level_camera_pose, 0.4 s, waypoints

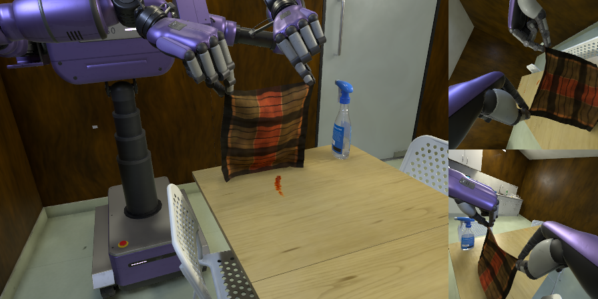R -12 210 922, 40 91 9, 72 -25 -64, 0, tips 27 68 216, 29 94 218, 12 79 110, -18 75 98, -39 73 89. L 243 210 1007, 41 84 -35, 29 25 93, 0, tips 24 -71 218, 29 -94 221, 11 -78 110, -17 -75 98, -39 -73 89. Camera 1272, -2 40 92, 100 6 0
R497553480540591509572475436000t500500500i500500500m500500500r500500500l500500500 L561553502541584465529525593000t500500500i500500500m500500500r500500500l500500500

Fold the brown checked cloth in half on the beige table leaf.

R501560468541591509572474435000t500507498i501492497r500501500l501500500 L565560489541584464529526592000t503483495i503518494r499500500l501500500
